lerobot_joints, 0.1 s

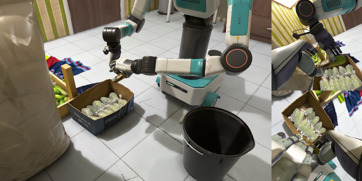R joints 22 26 -17 115 29 -109 106, 424 -171 319, -24 61 -76, 6 -77 -64, 25, tips 14 28 121, 22 68 123, 4 68 122, -13 64 120, -28 65 107. L joints 58 28 -73 97 88 -24 -43, 472 -130 368, -8 -52 -85, -26 83 -49, 57, tips 15 -12 122, 21 -85 123, 4 -84 123, -12 -84 119, -27 -85 106. Torso joints 23. Camera 1021 514 883, -57 -56 -60, -70 71 0
{"right_j1.pos": 22.4, "right_j2.pos": 25.7, "right_j3.pos": -17.2, "right_j4.pos": 114.9, "right_j5.pos": 29.0, "right_j6.pos": -108.6, "right_j7.pos": 105.9, "right_grip.pos": 27, "right_thumb_x.pos": 14.3, "right_thumb_y.pos": 28.2, "right_thumb_z.pos": 121.5, "right_index_x.pos": 21.6, "right_index_y.pos": 68.0, "right_index_z.pos": 123.1, "right_middle_x.pos": 3.7, "right_middle_y.pos": 67.8, "right_middle_z.pos": 121.9, "right_ring_x.pos": -12.8, "right_ring_y.pos": 63.9, "right_ring_z.pos": 119.6, "right_little_x.pos": -27.8, "right_little_y.pos": 64.8, "right_little_z.pos": 107.5, "left_j1.pos": 57.7, "left_j2.pos": 28.1, "left_j3.pos": -72.8, "left_j4.pos": 97.0, "left_j5.pos": 88.1, "left_j6.pos": -24.0, "left_j7.pos": -42.6, "left_grip.pos": 62, "left_thumb_x.pos": 14.7, "left_thumb_y.pos": -12.0, "left_thumb_z.pos": 122.3, "left_index_x.pos": 21.1, "left_index_y.pos": -84.6, "left_index_z.pos": 122.9, "left_middle_x.pos": 4.0, "left_middle_y.pos": -84.5, "left_middle_z.pos": 122.8, "left_ring_x.pos": -12.3, "left_ring_y.pos": -83.9, "left_ring_z.pos": 119.2, "left_little_x.pos": -27.3, "left_little_y.pos": -84.7, "left_little_z.pos": 105.6, "t1.pos": 22.9}

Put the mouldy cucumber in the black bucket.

{"right_j1.pos": 22.4, "right_j2.pos": 25.7, "right_j3.pos": -17.2, "right_j4.pos": 115.0, "right_j5.pos": 29.0, "right_j6.pos": -108.6, "right_j7.pos": 105.9, "right_grip.pos": 10, "right_thumb_x.pos": 15.0, "right_thumb_y.pos": 51.5, "right_thumb_z.pos": 112.3, "right_index_x.pos": 20.7, "right_index_y.pos": 50.1, "right_index_z.pos": 118.3, "right_middle_x.pos": 4.4, "right_middle_y.pos": 61.3, "right_middle_z.pos": 120.1, "right_ring_x.pos": -12.7, "right_ring_y.pos": 59.8, "right_ring_z.pos": 118.4, "right_little_x.pos": -27.6, "right_little_y.pos": 65.3, "right_little_z.pos": 107.5, "left_j1.pos": 57.6, "left_j2.pos": 28.1, "left_j3.pos": -72.8, "left_j4.pos": 97.0, "left_j5.pos": 88.0, "left_j6.pos": -23.9, "left_j7.pos": -42.4, "left_grip.pos": 60, "left_thumb_x.pos": 14.7, "left_thumb_y.pos": -12.0, "left_thumb_z.pos": 122.3, "left_index_x.pos": 20.7, "left_index_y.pos": -83.5, "left_index_z.pos": 123.1, "left_middle_x.pos": 4.5, "left_middle_y.pos": -83.2, "left_middle_z.pos": 122.9, "left_ring_x.pos": -12.6, "left_ring_y.pos": -83.9, "left_ring_z.pos": 119.4, "left_little_x.pos": -27.4, "left_little_y.pos": -84.3, "left_little_z.pos": 105.8, "t1.pos": 22.9}
